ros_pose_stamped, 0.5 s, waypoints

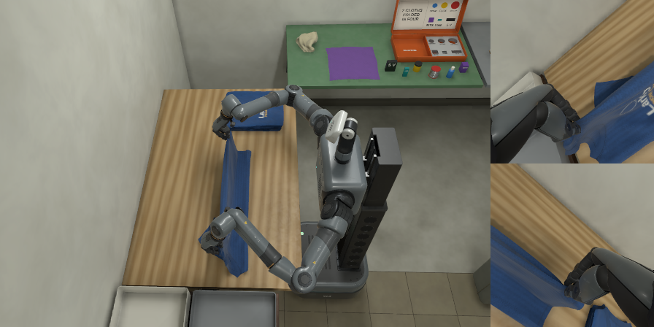R 563 -288 183, -30 -1 -95, 95 0 -30, 0, tips 16 37 124, 24 51 125, 6 51 125, -13 48 121. L 560 294 182, -30 0 -95, -95 0 30, 0, tips 16 -35 124, 24 -51 125, 6 -51 125, -13 -48 121. Base. Camera 347 994 1758, 6 -58 -81, -100 -3 -5
right_pose: {position: {x: 0.5631, y: -0.2878, z: 0.1830}, orientation: {x: -0.697, y: -0.701, z: 0.108, w: 0.105}}
right_gripper: {position: 0.0000}
right_thumb: {thumb_x: 0.0156, thumb_y: 0.0370, thumb_z: 0.1242}
right_index: {index_x: 0.0238, index_y: 0.0509, index_z: 0.1249}
right_middle: {middle_x: 0.0056, middle_y: 0.0508, middle_z: 0.1251}
right_ring: {ring_x: -0.0126, ring_y: 0.0480, ring_z: 0.1212}
left_pose: {position: {x: 0.5602, y: 0.2941, z: 0.1815}, orientation: {x: 0.698, y: -0.699, z: -0.110, w: 0.108}}
left_gripper: {position: 0.0000}
left_thumb: {thumb_x: 0.0163, thumb_y: -0.0351, thumb_z: 0.1244}
left_index: {index_x: 0.0238, index_y: -0.0510, index_z: 0.1251}
left_middle: {middle_x: 0.0056, middle_y: -0.0515, middle_z: 0.1251}
left_ring: {ring_x: -0.0126, ring_y: -0.0478, ring_z: 0.1212}
base: {forward: 0.0000, left: 0.0000, turn_left: 0.000}

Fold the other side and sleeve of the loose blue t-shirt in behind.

right_pose: {position: {x: 0.5517, y: -0.2878, z: 0.1958}, orientation: {x: -0.697, y: -0.701, z: 0.109, w: 0.106}}
right_thumb: {thumb_x: 0.0203, thumb_y: 0.0683, thumb_z: 0.1105}
right_index: {index_x: 0.0217, index_y: 0.0323, index_z: 0.1159}
right_middle: {middle_x: 0.0056, middle_y: 0.0413, middle_z: 0.1199}
right_ring: {ring_x: -0.0122, ring_y: 0.0480, ring_z: 0.1212}
left_pose: {position: {x: 0.5489, y: 0.2942, z: 0.1952}, orientation: {x: 0.698, y: -0.699, z: -0.111, w: 0.109}}
left_thumb: {thumb_x: 0.0203, thumb_y: -0.0678, thumb_z: 0.1098}
left_index: {index_x: 0.0218, index_y: -0.0320, index_z: 0.1161}
left_middle: {middle_x: 0.0056, middle_y: -0.0413, middle_z: 0.1195}
left_ring: {ring_x: -0.0131, ring_y: -0.0476, ring_z: 0.1211}
